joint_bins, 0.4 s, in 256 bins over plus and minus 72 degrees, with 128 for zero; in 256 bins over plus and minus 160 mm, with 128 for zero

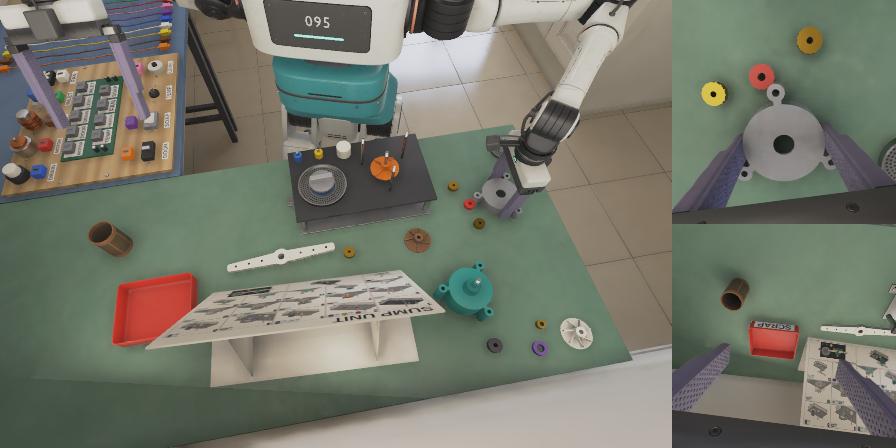R joints 151 75 -112 116 -71 91 -155, 418 -320 1124, 46 14 -88, -30 95 0, 128. L joints 87 106 -99 128 -96 81 -53, 265 449 816, 0 0 -100, -97 -25 0, 87. Torso joints 301. Base. Camera 769 166 1572, -43 -11 -90, -18 98 -3

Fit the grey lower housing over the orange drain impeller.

128 128 128 128 128 128 128 255 130 129 133 129 132 134 128 150 128 128 128 128
